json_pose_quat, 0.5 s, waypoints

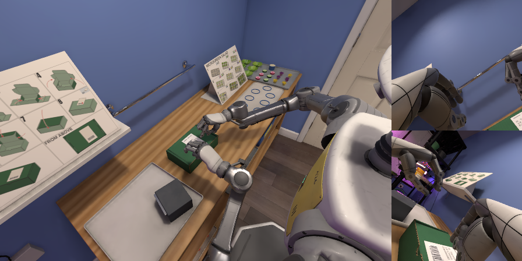R 581 -155 127, 35 57 -75, 40 63 66, 0, tips 23 48 87, 19 51 134, 7 47 80, -11 43 72. L 525 -19 183, 85 -3 -53, -53 -1 -85, 20, tips 16 -32 134, 24 -68 135, 6 -69 135, -11 -69 131. Base. Camera 202 338 762, 46 -55 -69, -80 -60 -5
{"right": {"position": [0.581, -0.155, 0.127], "rotation": [0.093, 0.260, 0.898, 0.343], "gripper": 0.000, "thumb": [0.023, 0.048, 0.087], "index": [0.019, 0.051, 0.134], "middle": [0.007, 0.047, 0.080], "ring": [-0.011, 0.043, 0.072]}, "left": {"position": [0.525, -0.019, 0.183], "rotation": [0.332, -0.616, 0.620, -0.354], "gripper": 0.020, "thumb": [0.016, -0.032, 0.134], "index": [0.024, -0.068, 0.135], "middle": [0.006, -0.069, 0.135], "ring": [-0.011, -0.069, 0.131]}, "base": [0.000, 0.000, 0.000]}

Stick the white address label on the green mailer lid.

{"right": {"position": [0.571, -0.259, 0.166], "rotation": [0.092, 0.257, 0.898, 0.344], "index": [0.019, 0.052, 0.135], "ring": [-0.011, 0.043, 0.071]}, "left": {"position": [0.524, -0.019, 0.183], "rotation": [0.332, -0.615, 0.621, -0.354]}}
